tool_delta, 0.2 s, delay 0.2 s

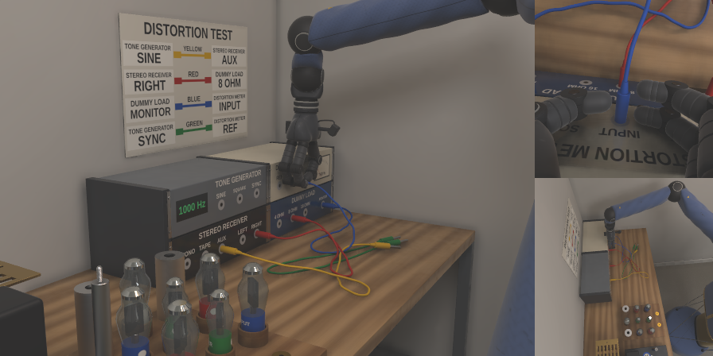R 86 278 1343, -3 100 2, -50 1 -87, 24, tips 0 -24 158, 15 22 160, -15 22 160. Base. Camera 403, 0 19 98, 100 0 0

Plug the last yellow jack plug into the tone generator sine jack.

R505500488500501503501t500500500i500500500m500500500 B500500500
